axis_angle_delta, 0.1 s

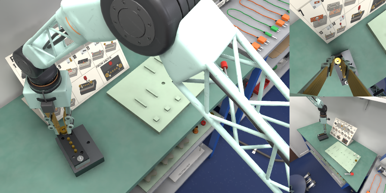R 901 139 106, 0 0 -100, -67 -74 0, 26. Camera 294 377 1041, 42 -44 -79, -72 -69 0

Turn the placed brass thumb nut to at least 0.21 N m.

rotation: 0.00 0.00 -1.00 21.0; gripper: 0.0
